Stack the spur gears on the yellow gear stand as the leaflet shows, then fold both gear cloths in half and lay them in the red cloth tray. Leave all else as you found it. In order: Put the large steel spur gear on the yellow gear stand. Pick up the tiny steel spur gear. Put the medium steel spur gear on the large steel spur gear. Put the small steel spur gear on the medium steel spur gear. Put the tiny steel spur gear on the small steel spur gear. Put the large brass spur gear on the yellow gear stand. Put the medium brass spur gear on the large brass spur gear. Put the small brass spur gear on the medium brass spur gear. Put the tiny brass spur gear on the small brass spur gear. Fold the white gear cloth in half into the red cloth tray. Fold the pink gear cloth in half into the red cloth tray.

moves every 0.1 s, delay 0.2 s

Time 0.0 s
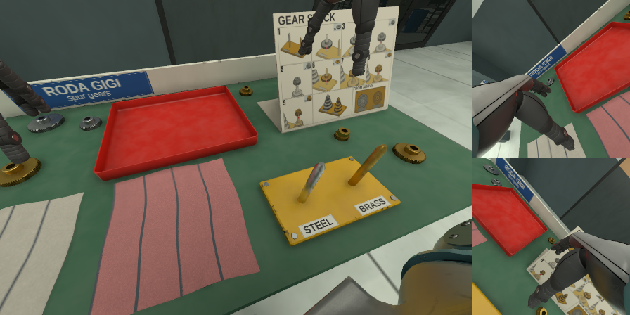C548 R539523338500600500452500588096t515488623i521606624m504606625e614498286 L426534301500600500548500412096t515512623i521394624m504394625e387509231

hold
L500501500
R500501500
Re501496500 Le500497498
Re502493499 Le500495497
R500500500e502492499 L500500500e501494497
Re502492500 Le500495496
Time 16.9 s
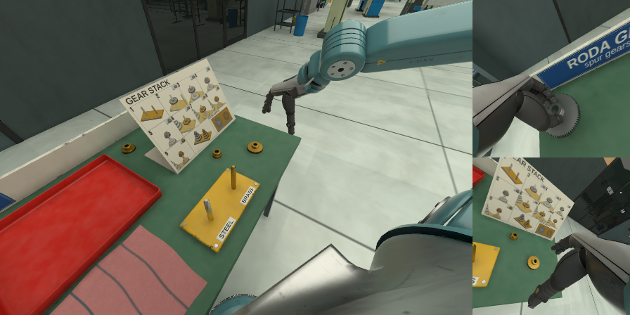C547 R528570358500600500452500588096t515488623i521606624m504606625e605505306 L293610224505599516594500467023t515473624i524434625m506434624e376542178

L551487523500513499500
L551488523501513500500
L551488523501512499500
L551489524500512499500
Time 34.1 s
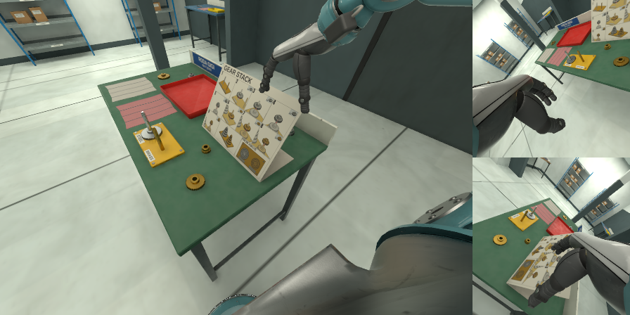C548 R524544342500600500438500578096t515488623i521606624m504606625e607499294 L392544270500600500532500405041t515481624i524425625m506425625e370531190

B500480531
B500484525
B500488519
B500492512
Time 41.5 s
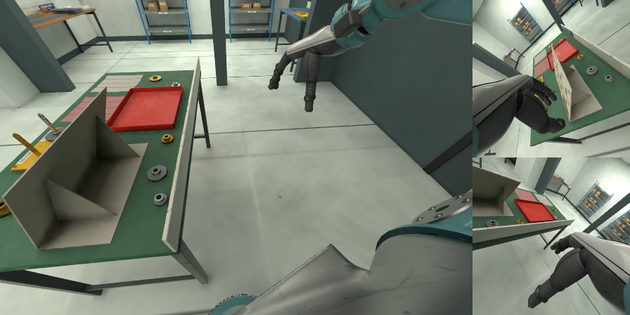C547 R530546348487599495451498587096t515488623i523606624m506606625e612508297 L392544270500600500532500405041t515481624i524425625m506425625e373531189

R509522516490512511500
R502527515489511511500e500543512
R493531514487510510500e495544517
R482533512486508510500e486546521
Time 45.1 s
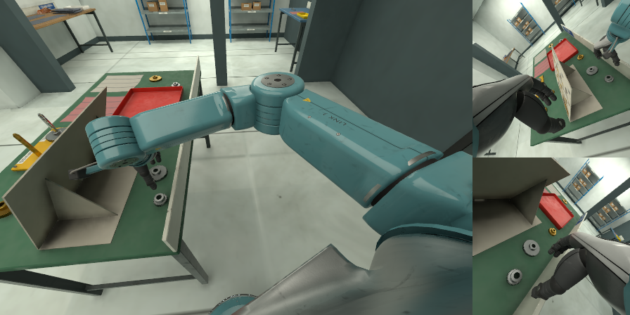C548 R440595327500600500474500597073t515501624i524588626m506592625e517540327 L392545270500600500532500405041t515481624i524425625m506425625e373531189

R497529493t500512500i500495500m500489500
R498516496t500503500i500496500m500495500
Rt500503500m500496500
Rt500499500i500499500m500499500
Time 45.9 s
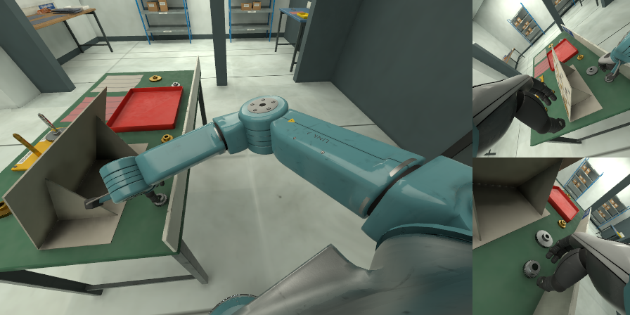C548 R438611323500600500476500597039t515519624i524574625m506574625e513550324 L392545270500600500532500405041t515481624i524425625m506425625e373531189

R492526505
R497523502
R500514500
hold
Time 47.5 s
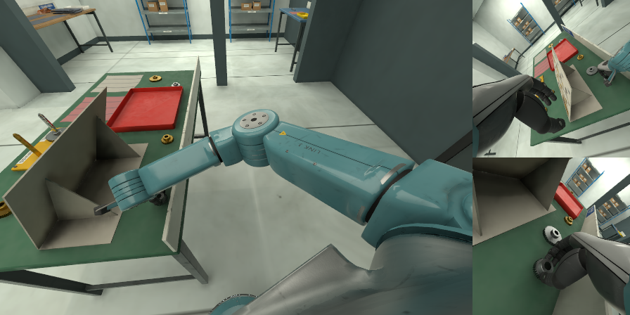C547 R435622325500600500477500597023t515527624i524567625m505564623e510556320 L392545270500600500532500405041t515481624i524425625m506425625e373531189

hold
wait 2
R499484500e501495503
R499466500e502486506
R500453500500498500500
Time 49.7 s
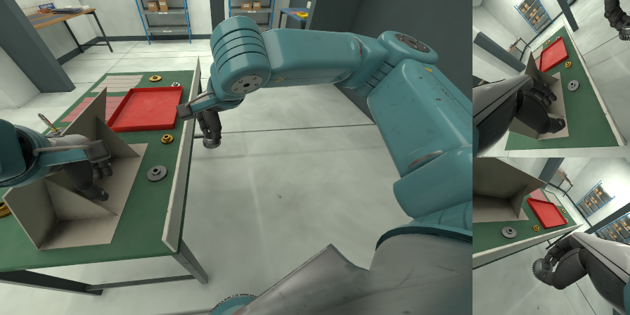C548 R486564335500600501450499587023t515527624i524566625m507564624e568527334 L435567301500600499548499412041t515481624i524425625m506425625e384525243

R546476510500495500500 L488536539501496500500
R546475509500494499500 L488536539501496500500
R545476509500495499500 L488537539501496500500
R537480508500496500500 L488536539501496500500
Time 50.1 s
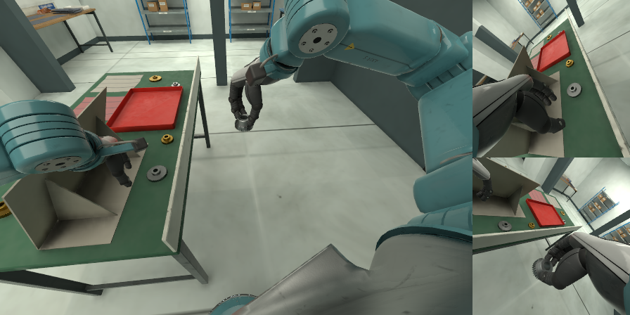C548 R506554339500600500443499582023t516527624i524566625m507564624e591527325 L431582318500600500554500416041t515481624i524425625m506425625e388535250

R528485506499497500500 L488536539500496500500
R515491503 L488536540501496500500
L488536538501496500500
L489530531501497500500
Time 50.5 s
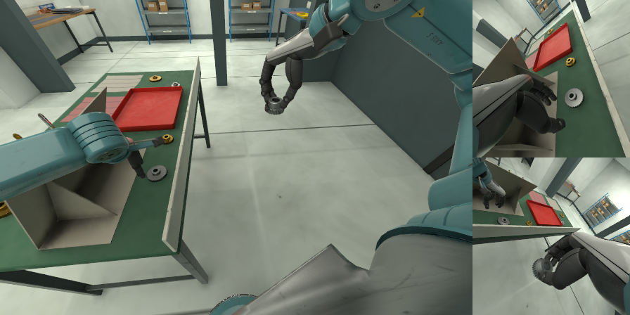C548 R522545342500600500437500578023t516527624i524566625m507564624e604528316 L427597335500600499559499419041t515481624i524425625m506425625e395544257

L491522524501498500500
L494512513
L497505504
hold
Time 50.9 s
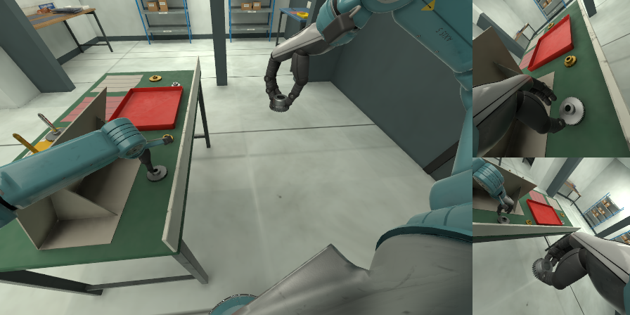C548 R524544343500600500437500578023t516527624i524566625m507564624e604528315 L423610348500600499562500422041t515481624i524425625m506425625e405551264

hold
hold
hold
hold
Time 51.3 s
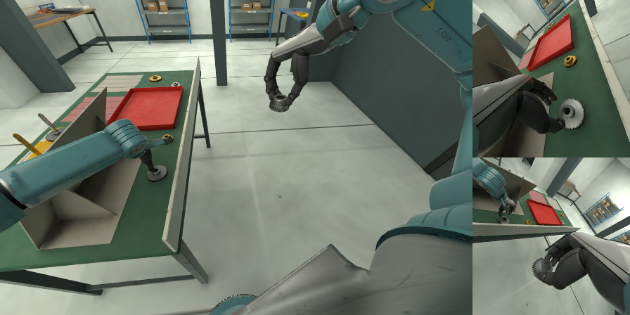C548 R524544343500600500437500578023t516527624i524566625m507564624e604528315 L423611349500600500562500422041t515481624i524425625m506425625e406551264

L499500500
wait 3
L501512505500499500500e507503504
Rt503533486 L502524509e514509507
L503527507
L501523502
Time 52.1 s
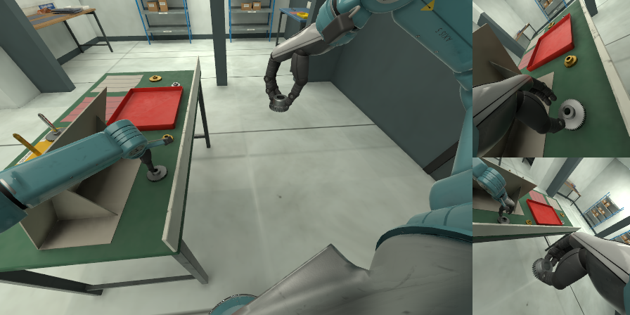C547 R524544343500600500437500578023t516527624i524566625m507564624e604528315 L422613350500600500563500422041t515481624i524425625m506425625e407552265

L500513500
hold
L500500500
Lt500497500i500503500m500503500
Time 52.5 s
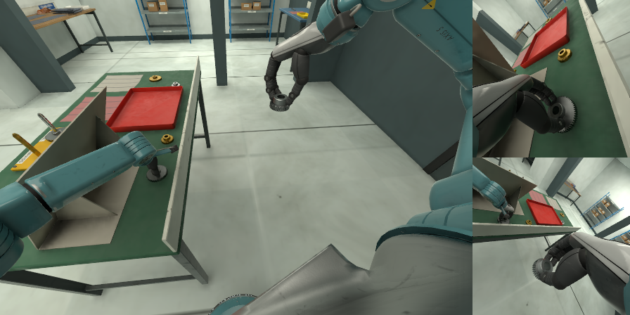C547 R524544343500600500437500578023t515527624i524566625m507564624e604528315 L423622352500600500563500422041t515481624i524425625m506425625e411556266

Lt500491500i500509500m500508500
Lt500488500i500512500m500512500
L500500500t500495500i500512500m500512500
Lt500496498i499500499m500499499
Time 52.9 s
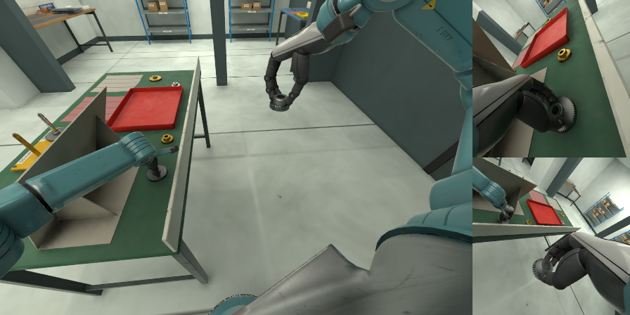C548 R524544343500600500437500578023t515527624i524566625m507564624e604528315 L423622352500600500563500422031t515477625i524431626m506430625e411556266

Lt502482494i498505497m500503497
Lt503468488i497511495m499509494
Lt504465486i498515495m499513494
Li498516494
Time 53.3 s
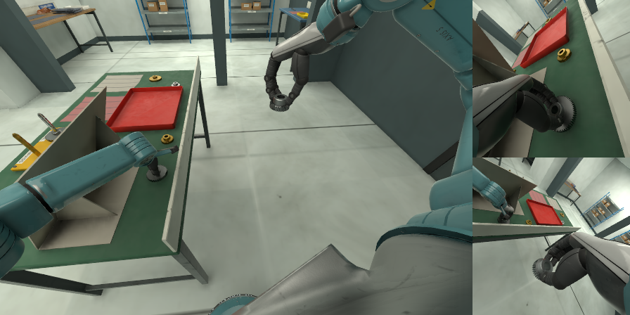C548 R524544343500600500437500578023t515527624i524566625m507564624e604528315 L423622352500600500563500422025t515474624i524434625m506434624e411556266

Lt504466487i498519494m500515494
Rt505533487
Li497518494
hold
hold
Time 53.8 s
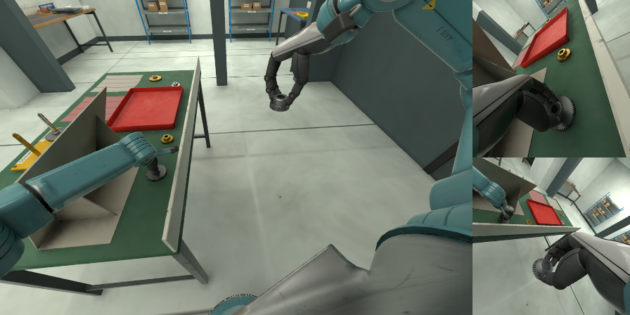C548 R524544343500600500437500578023t515527624i524566625m507564624e604528315 L423622352500600500563500422023t515473624i525434625m506435624e411557266

hold
hold
L501499500
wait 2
L501481500
L501462498
L500451490500501500500e480473494
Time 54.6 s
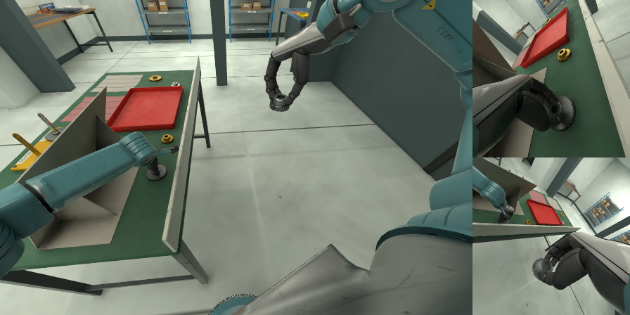C548 R524544343500600500437500578023t515527624i524566625m507564624e604528315 L423622352500600500563500422023t515472624i524434625m506435624e411556266

L501448480500503500500e474472489
L502448473500504500500e472473484
L503450470500504499500e474475483
L503451469499504499500e477475482
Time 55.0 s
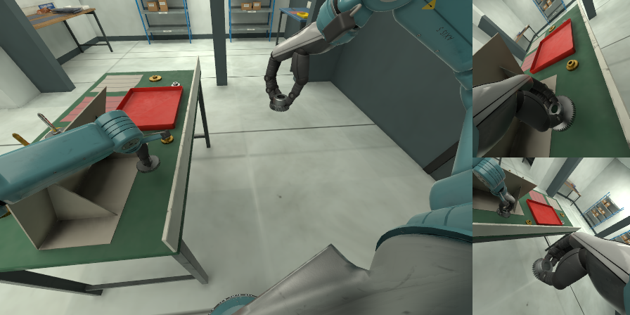C548 R524544343500600500437500578023t515527624i524566625m507564624e604528315 L424601346500600501561501421023t515472624i524434625m506435624e403547264

L503451469499504500500e481475483
L503451469499505500500e483475483
L503451469499505500500e485476483
L503451469499504500500e488474483
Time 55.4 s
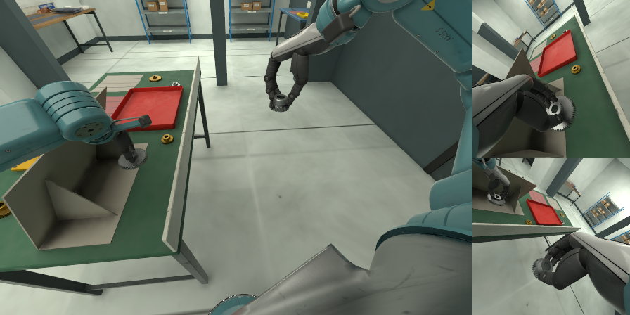C548 R524544343500600500437500578023t515527624i524566625m507564624e604528315 L425581333500600501556501417023t515472624i524434625m506435624e393537256

L503451469499504500500
L501452467499505500500
L497455466500505499500
L489461462500505499500
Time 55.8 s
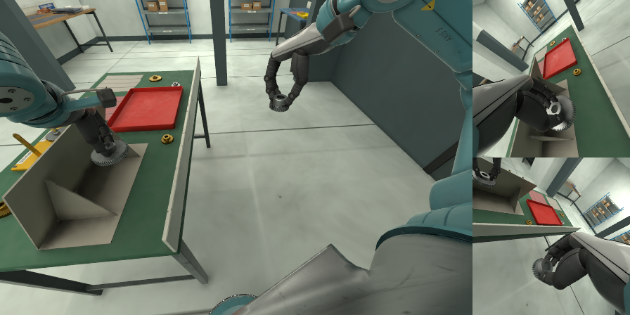C548 R524544343500600500437500578023t515527624i524566625m507564624e604528315 L426560320500600500550500413023t515472624i524434625m506435624e387526248

L481469458499505500500
L472480456499505500500
L466490456499505500500e478503446
L463496457499504500500
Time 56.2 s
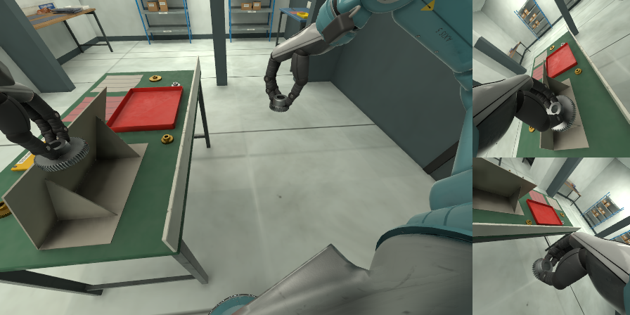C548 R524544343500600500437500578023t515527624i524566625m507564624e604528315 L420546303500600501543501410023t515472624i524434625m506435624e381521236

L462497457500504499500
L462498458500504499500
L463499459499504500500
L469499466499504500500
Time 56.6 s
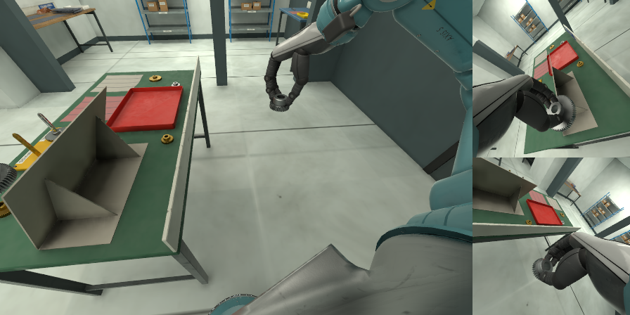C548 R524544343500600500437500578023t515527624i524566625m507564624e604528315 L405544284500600501537501407023t515472624i524434625m506435624e373524211

L477499474500503500500
L488499486
hold
L500499500
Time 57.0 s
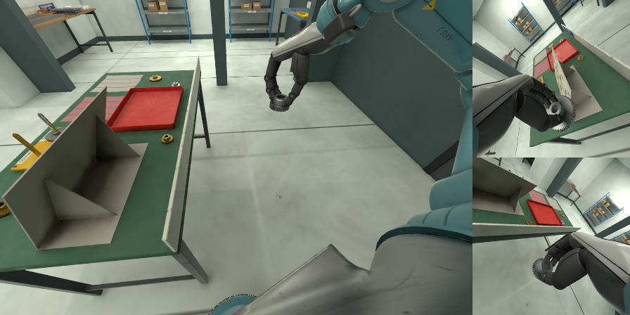C548 R524544343500600500437500578023t515527624i524566625m507564624e604528315 L393544271500600501532500405023t515472624i524434625m506435624e373529189

hold
B500501499
B500508493
B501519481
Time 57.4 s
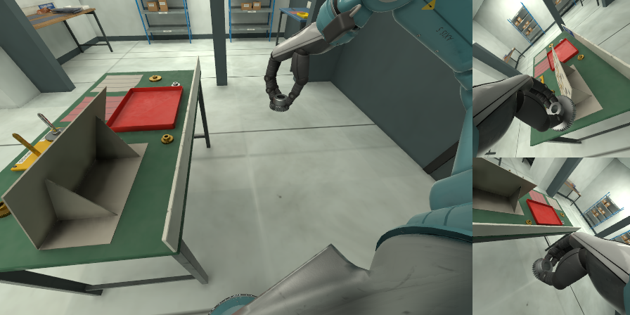C548 R524544343500600500437500578023t515527624i524566625m507564624e604528315 L393544270500600500532500405023t515472624i524434625m506435624e373529188

B502532468
B503544457
B504553448
B505558442
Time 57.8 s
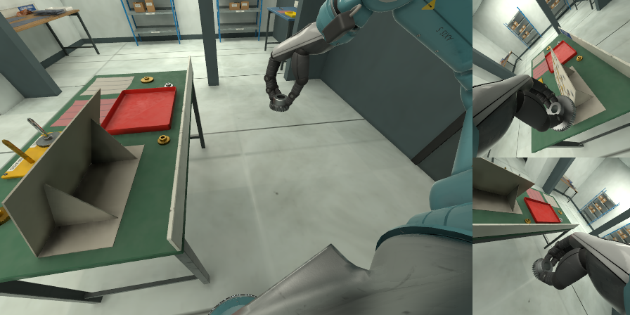C548 R523544343500600500437500578023t515527624i524566625m507564624e604528318 L393544270500600500533500405023t515472624i524434625m506435624e375529187

B505560439
B505559440
Rt506533487m498485493 B505555444
B504548451
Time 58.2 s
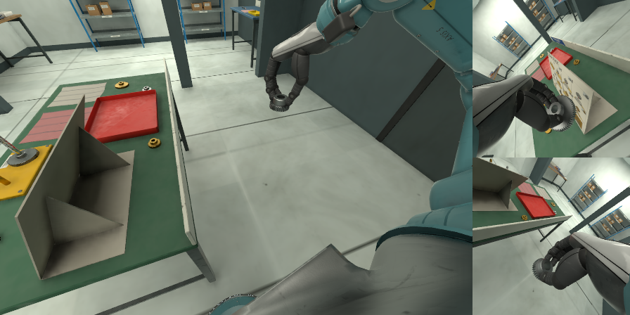C548 R524544343500600500437500578023t515527624i524566625m507564624e605528319 L393544270500600500533500405023t515472624i524434625m506435624e377529186

Lt504467487i497519493m500516493 B503539461
Rm501488495 B502527473
B501514485
Rt502533486m501489495 B500505496
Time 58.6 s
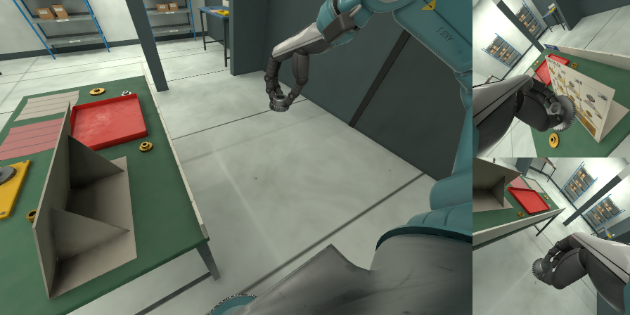C547 R524544343500600500437500578022t517527624i524567625m504562623e605528317 L393544270501600500532500405023t515473624i524434625m507435624e375529187

B500505501
B500512501
B500521500
B500529500
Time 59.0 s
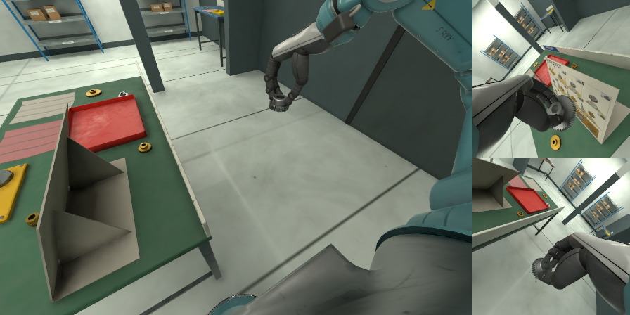C548 R523544343500600500437500578022t517527624i524567625m506562624e604528315 L393544270500600500533500405023t515473624i525434625m507435624e373529188

B500536500
Rt501533486 B500541500
B500546500
B500552500
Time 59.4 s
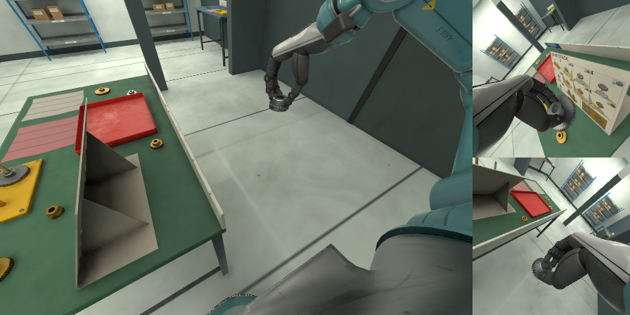C548 R524544343500600500437500578022t517527624i524567625m506562624e604528315 L393544270500600500533500405023t515473624i525434625m507435624e373529188

B500556500
B500560500
B500563500
B500566500
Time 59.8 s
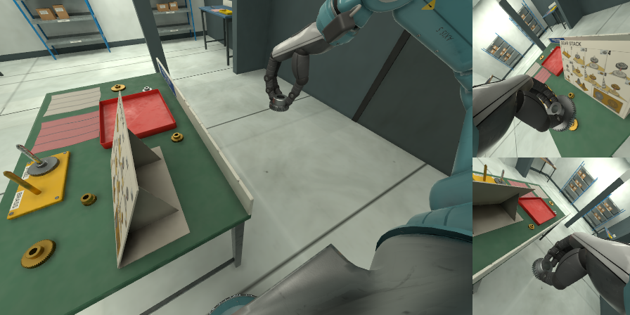C548 R524544343500600500437500578022t514528624i524567625m506563624e607528317 L393544270500600500533500405023t515473624i525434625m507435624e376529190

B500568500
Rt505532487m500487494 B500569500
B500570500
B500570500
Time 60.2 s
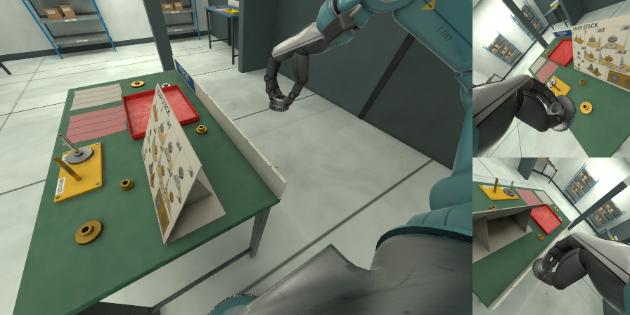C548 R524544343500600500437500578022t514528624i524567625m506563624e608528317 L393544270500600500533500405023t515473624i525434625m507435624e376529190

B500569500
B500567500
B500565500
Lt505467486 B500562500
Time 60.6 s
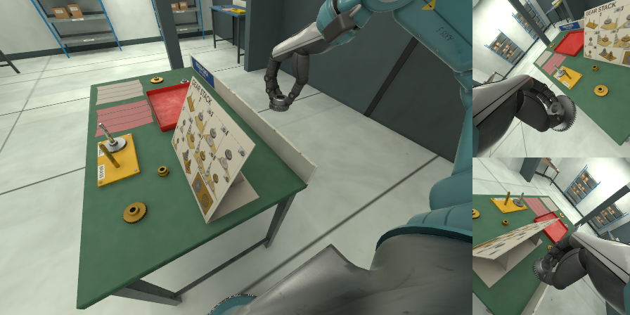C548 R524544343500600500437500578022t515528624i524567625m506563624e608528317 L393544270500600500533500405023t515473624i525434625m507435624e377529190

B500558500
B500554500
B500549500
B500544500
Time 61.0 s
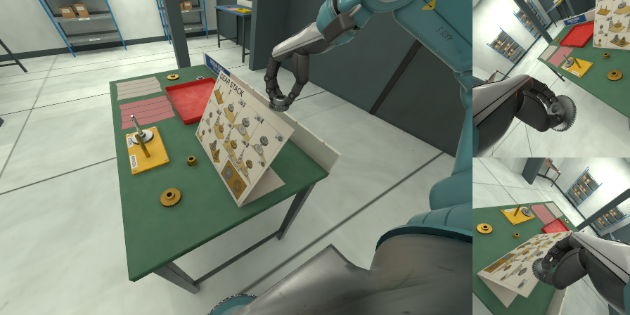C547 R524544343500600500437500578022t515528624i524567625m506563624e604528315 L393544270500600500533500405023t515473624i525434625m507435624e373529188

B500538500
B500532500
B500525500
B500518500
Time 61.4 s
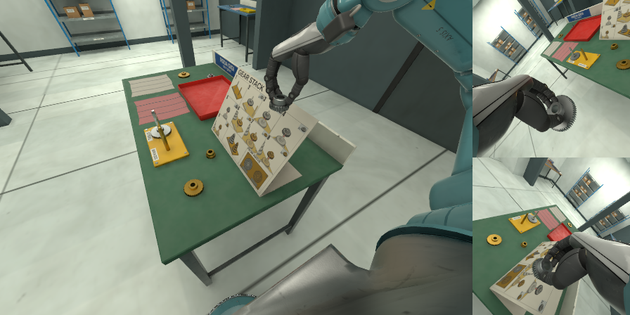C547 R524544343500600500437500578022t515528624i524567625m506563624e606528316 L393544270501600500532500405023t515473624i525434625m507435624e375529189

B500511500
B500505499
B500503496
B500506491
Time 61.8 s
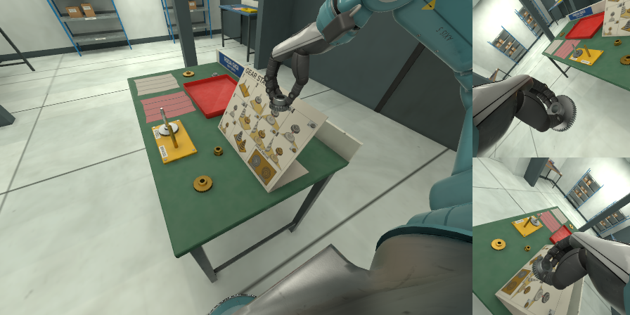C547 R524544343500600500437500578022t515528624i524567625m506563624e605528315 L393544270501600500532500405023t515473624i525434625m507435624e374529188

B500510484
B501515477
B501520471
B501524465
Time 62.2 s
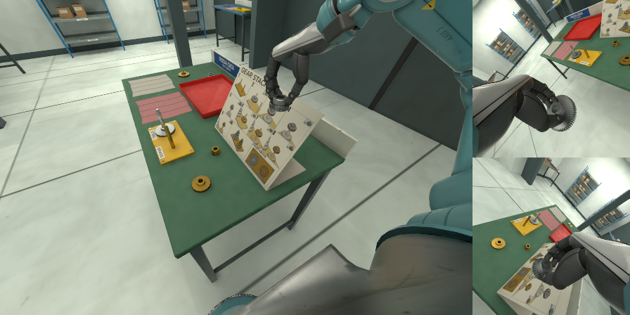C548 R524544343500600500437500578022t515528624i524567625m506563624e604528316 L393544270500600500533500405023t515473624i525434625m507435624e374529187

B501528459
B501532453
B501535447
B502538442
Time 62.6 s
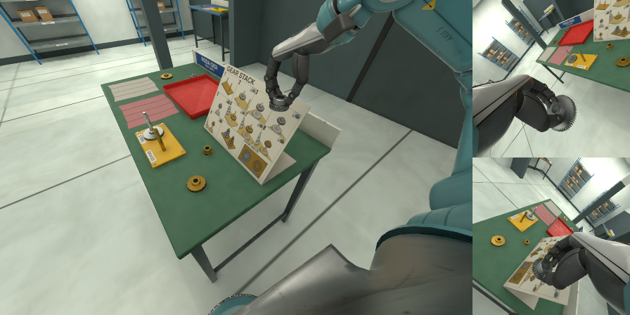C548 R524544343500600500437500578022t515528624i524567625m506563624e604528318 L393544270500600500533500405023t515473624i525434625m507435624e375529186

B503541438
B503544434
B503546430
B503548427
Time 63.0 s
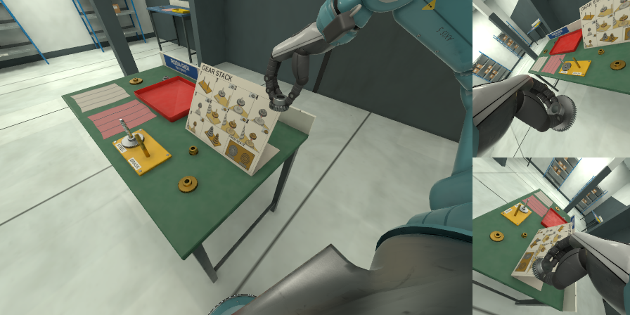C548 R524544343500600500437500578022t515528624i524567625m506563624e604528319 L393544270500600500533500405023t515473624i525434625m507435624e376529186

B503550424
B504552422
B504553420
B504553419
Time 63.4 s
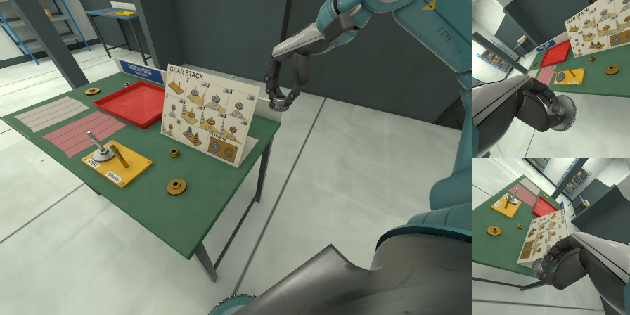C548 R524544343500600500437500578022t515528624i524567625m506563624e603528319 L393544270500600500533500405023t515473624i525434625m507435624e376529185

B504554418
B504554418
Ri497478492 B504554418
B504553419
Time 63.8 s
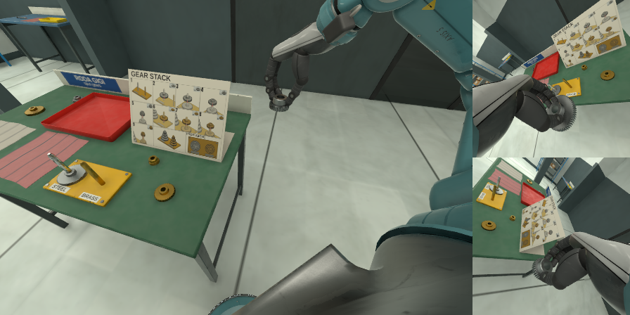C548 R524544343500600500437500578022t515528624i524567625m506563624e603528320 L393544270500600500532500405023t515473624i525434625m507435624e376529185

B504552421
B504551423
B503549426
B503547429
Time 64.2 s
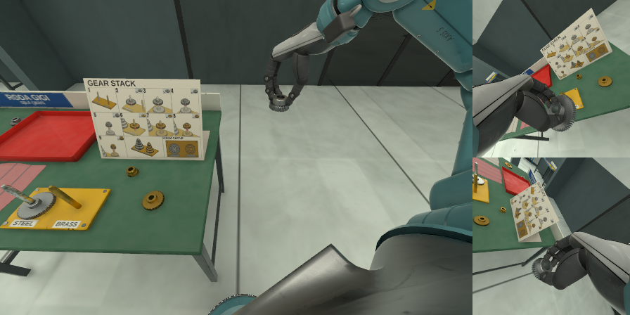C548 R524544343500600500437500578022t514528624i526566625m506563624e604528319 L393544270500600500532500405023t515473624i525434625m507435624e376529185

Rt506532487 Lt506467487m498516492 B503545432
B503542436
B502539440
B502536445
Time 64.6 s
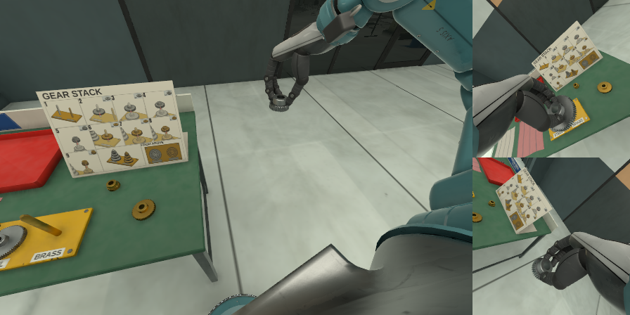C547 R524544343500600500437500578022t514528624i526566625m506563624e604528319 L393544270500600500532500405023t516473624i525434625m506435624e376529186

Lt503466486m500514494 B501533451
B501529457
B501525462
Lt502467487 B501521468
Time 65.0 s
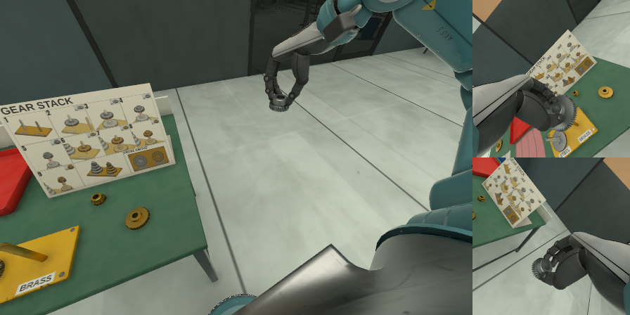C548 R524544343500600500437500578022t514528624i526566625m506563624e604528317 L393544270500600500533500405023t518473624i524434625m505436624e375529187

Rt507532487 B500517474
B500512481
B500508488
B500504494
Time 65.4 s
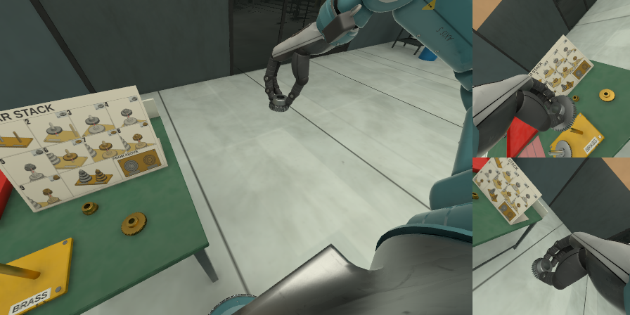C548 R524544343500600500437500578022t515528624i527566625m506563624e604528315 L393544270500600500533500405023t517473624i524434625m506436624e373529188

B500503497
Lt502467487 B500506497
Ri494478491 B499513495
B498520492
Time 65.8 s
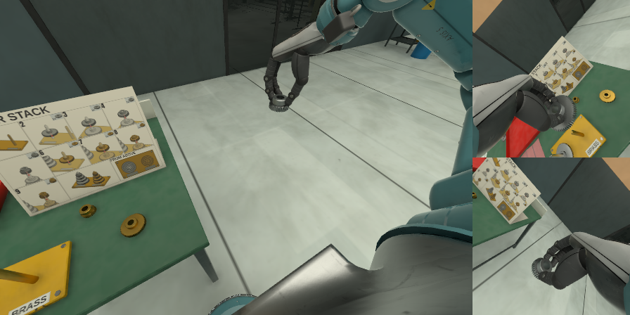C548 R524544343500600500437500578022t516527624i527566625m506562624e604528315 L393544270500600500532500405023t517473624i524434625m506436624e373529188

B498526490
B498531487
B498537485
Rt502533487m500490495 B498542482
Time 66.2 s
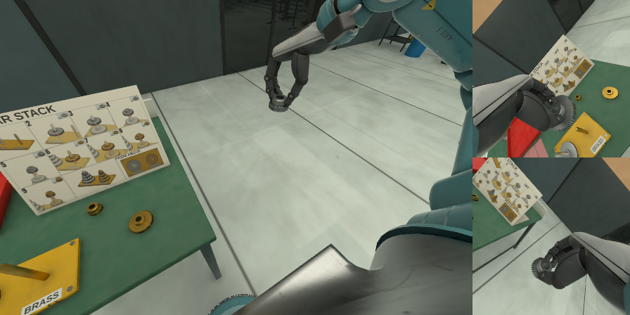C548 R524544343500600500437500578022t518527624i524567625m506562624e605528317 L393544270500600500533500405023t516473624i525434625m506436624e374529188

B498547480
B498551479
B498555477
Rt501532487 Lt502467487 B497559475
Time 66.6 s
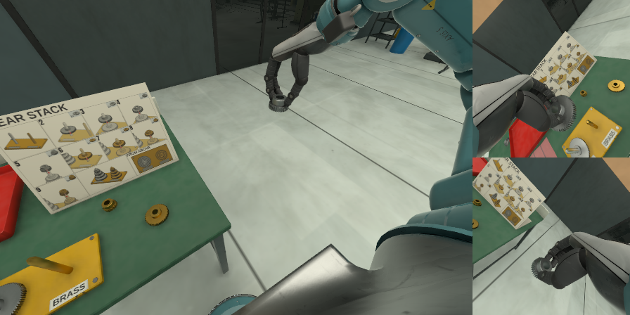C548 R524544343500600500437500578022t518527624i524567625m506562624e606528317 L393544270500600500533500405023t516473624i525434625m506436624e376529188

B497562474
B497565473
B497568472
B497569471
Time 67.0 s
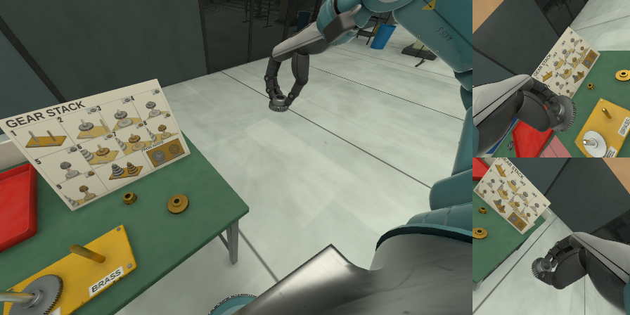C547 R524544343500600500437500578022t517527624i524567625m506562624e606528318 L393544270500600500533500405023t515473624i525434625m506435624e376529189

B497570471
B497571471
Rt501532487m500489495 B497571471
B497571470
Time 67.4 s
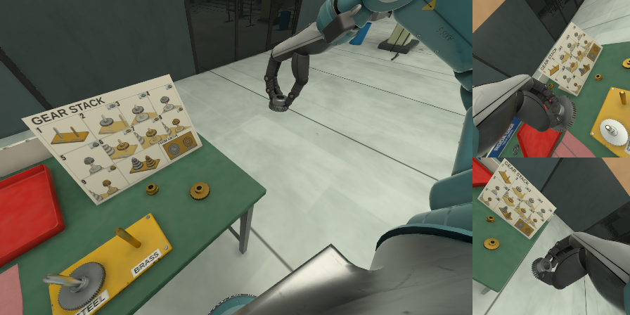C548 R524544343500600500437500578022t517527624i524567625m506562624e606528318 L393544270500600500533500405023t514473624i525434625m506435624e377529189

B498570471
B498568472
B497566472
B497564473
